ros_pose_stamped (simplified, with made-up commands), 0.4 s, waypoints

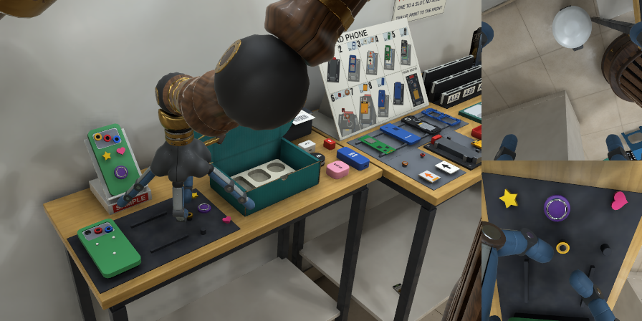R 553 -200 887, 0 0 -100, -46 89 0, 33, tips 0 -26 163, 146 0 158, 1 27 163, -143 0 161. L 730 242 1123, 0 0 -100, 0 -100 0, 195, tips 0 110 179, 110 0 179, 0 -110 179, -110 0 179. Camera 3 489 1552, 43 -73 -52, -86 -50 0
right_pose: {position: {x: 0.5529, y: -0.1998, z: 0.8872}, orientation: {x: -0.237, y: 0.971, z: 0.000, w: 0.001}}
right_gripper: {position: 0.0333}
right_thumb: {thumb_x: 0.0000, thumb_y: -0.0264, thumb_z: 0.1625}
right_index: {index_x: 0.1459, index_y: 0.0000, index_z: 0.1575}
right_middle: {middle_x: 0.0005, middle_y: 0.0265, middle_z: 0.1627}
right_ring: {ring_x: -0.1427, ring_y: -0.0001, ring_z: 0.1606}
left_pose: {position: {x: 0.7298, y: 0.2415, z: 1.1226}, orientation: {x: -1.000, y: 0.000, z: 0.001, w: 0.000}}
left_gripper: {position: 0.1954}
left_thumb: {thumb_x: 0.0000, thumb_y: 0.1097, thumb_z: 0.1788}
left_index: {index_x: 0.1098, index_y: 0.0000, index_z: 0.1788}
left_middle: {middle_x: 0.0000, middle_y: -0.1098, middle_z: 0.1788}
left_ring: {ring_x: -0.1098, ring_y: 0.0000, ring_z: 0.1788}

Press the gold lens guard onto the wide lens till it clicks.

right_pose: {position: {x: 0.5481, y: -0.2058, z: 0.8842}, orientation: {x: -0.238, y: 0.971, z: -0.001, w: -0.002}}
right_thumb: {thumb_x: 0.0000, thumb_y: -0.0261, thumb_z: 0.1627}
right_index: {index_x: 0.1457, index_y: 0.0000, index_z: 0.1578}
right_middle: {middle_x: 0.0005, middle_y: 0.0258, middle_z: 0.1626}
right_ring: {ring_x: -0.1472, ring_y: -0.0001, ring_z: 0.1567}
left_pose: {position: {x: 0.7304, y: 0.2418, z: 1.1221}, orientation: {x: -1.000, y: 0.000, z: 0.000, w: 0.001}}
